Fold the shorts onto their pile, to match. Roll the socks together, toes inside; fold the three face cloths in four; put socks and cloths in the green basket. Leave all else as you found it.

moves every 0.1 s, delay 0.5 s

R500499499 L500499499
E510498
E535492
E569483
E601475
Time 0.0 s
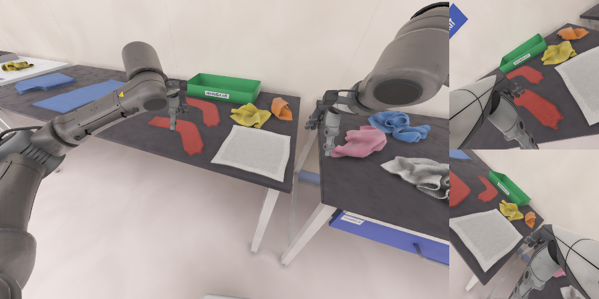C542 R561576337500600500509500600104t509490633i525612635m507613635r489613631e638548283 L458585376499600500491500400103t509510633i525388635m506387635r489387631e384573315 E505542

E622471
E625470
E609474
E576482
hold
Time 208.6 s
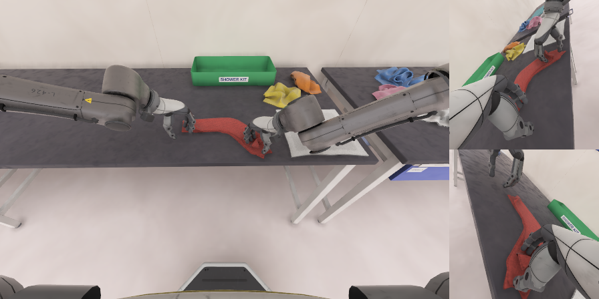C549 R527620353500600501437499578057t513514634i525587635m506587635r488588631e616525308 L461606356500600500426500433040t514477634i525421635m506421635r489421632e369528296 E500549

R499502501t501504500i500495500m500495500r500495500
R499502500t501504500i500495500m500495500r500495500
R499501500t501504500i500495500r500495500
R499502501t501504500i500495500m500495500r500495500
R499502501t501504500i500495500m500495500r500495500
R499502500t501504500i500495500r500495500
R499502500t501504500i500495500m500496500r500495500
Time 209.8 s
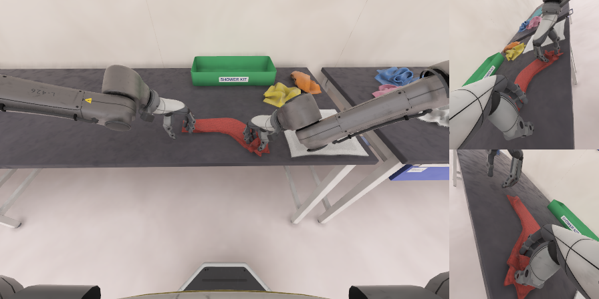C549 R526620355500600501438499578034t514525634i525576635m507576635r488574631e615525309 L461606356500600500426500433040t514477634i525421635m506421635r489421632e369528296 E500549

Rt501504500i500495500m500495500r500495500
R499502500t501505500i500495500m500495500r500495500
R499502500t501505500i500495500r500495500
R499503500t501505500i500495500m500496500r500495500
R499502500t501505500i500495500m500496500r500495500
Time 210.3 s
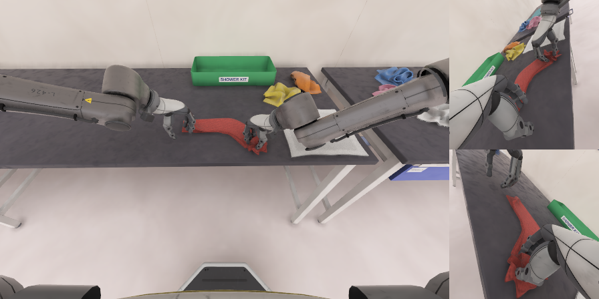C549 R525620356500600501438499578024t515530634i525570635m507570635r488567631e614525309 L461606356500600500426500433040t514477634i525421635m506421635r489421632e369528296 E500549

R499502501t501505500i500495500m500496500r500495500
Rt501506500i500495500m500496500r500495500
R499502500t501507500i500495500m500496501r500495500
Rt501507500i500495500m500496501
Rt501508499i500494499m500495500
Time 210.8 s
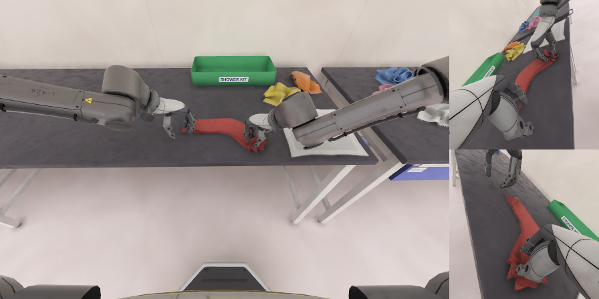C549 R525620357500600501438499578010t516536635i525561635m507563635r488559631e613525310 L461606356500600500426500433040t514477634i525421635m506421635r489421632e369528296 E500549

Rt501504498m500494499
Rt502514496i499494498m500496498
Rt504531488i496486494m499492496
Rt506545479i494479490m499489494
Rt507549473i493476487m499487493
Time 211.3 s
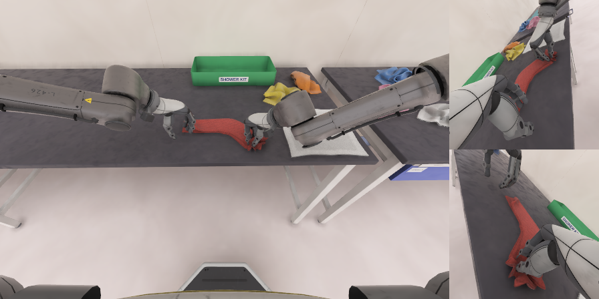C549 R524620357500600500438500578002t516539636i525556636m507558636r488552632e612525311 L461606356500600500426500433040t514477634i525421635m506421635r489421632e369528296 E500549

R501502499t507548474i493475487
Rt507547474
Rt507547474m496487493
R500498500498500499500t507547474
R499495501495500496500t507547474
R498492502491500492500t507547474
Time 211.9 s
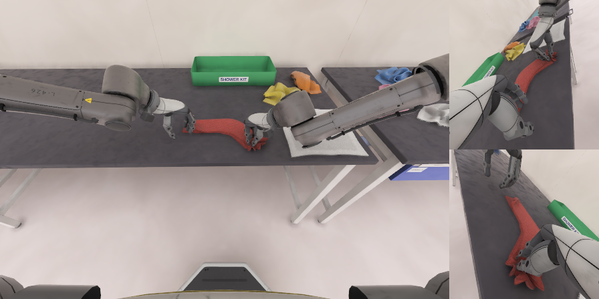C549 R524620357500600500438500578000t517541636i525555636m508557635r488552632e612524311 L461606356500600500426500433040t514477634i525421635m506421635r489421632e369528296 E500549

R496488503488499490500t507546474m499487493e452452508
R495486505486500488500t507546474e441452508
R495487507485500487500t507546474e439462508
R494490508486500487500t507546474e445479510
R493493507485500487500t507546474e457497513
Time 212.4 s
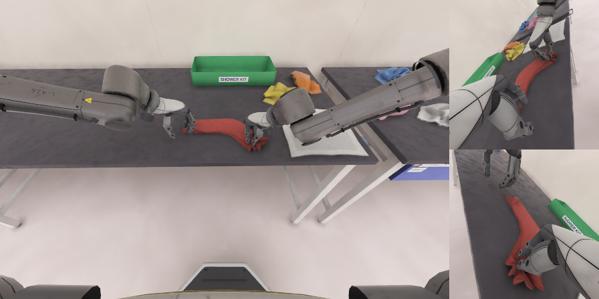C549 R524619357502600497438504578000t517542635i526555636m507557635r488552632e609521311 L461606356500600500426500433040t514477634i525421635m506421635r489421632e369528296 E500549

R492496507485500487500t507546474e465512517
R492498507484499488500t507546474e468521519
R491499508485499488500t507546474e467526520
R491499509485500487500t507546474
R492501509485500487500t507546474
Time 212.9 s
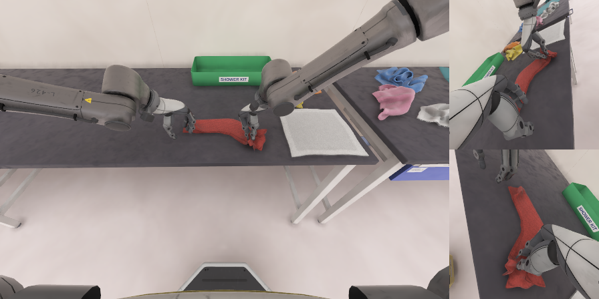C549 R523614360521594473441534573000t517543635i526555636m508557635r488552632e584501315 L461606356500600500426500433040t514477634i525421635m506421635r489421632e369527296 E500549

R492504509485500488500t507546474
R492507509486499488500t507546474
R493509508487499489500t507546474
R495508506489500491500t507546474
R497506505492500493500t507546474
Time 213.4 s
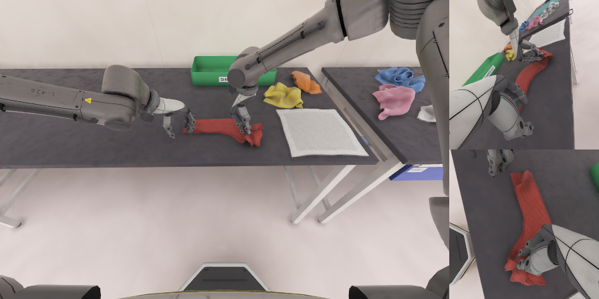C549 R519612363541576450452564560000t517543635i526555636m508557635r488552632e567510323 L461606356500600500426500433040t514477634i525421635m506421635r489421632e369527295 E500549

R498504502495500495500t507546474
Rt507546474
R501500499499500499500t507546474
Rt507546474
Rt507546474
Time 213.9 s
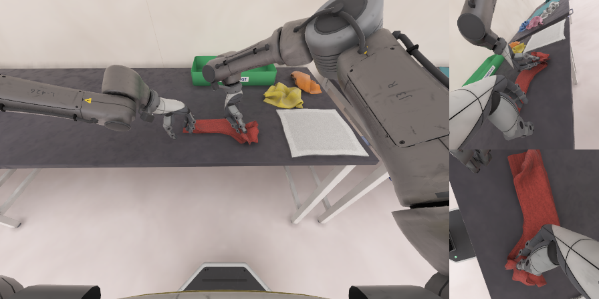C549 R516615367553553434467585541000t517543635i526556636m508557635r488552632e548529329 L461606355500600500426500433040t514477634i525421635m506421635r489421632e370527295 E500549

Rt507546474
Rt507546474
Rt507546474
R502499498t507546474
Rt507546474
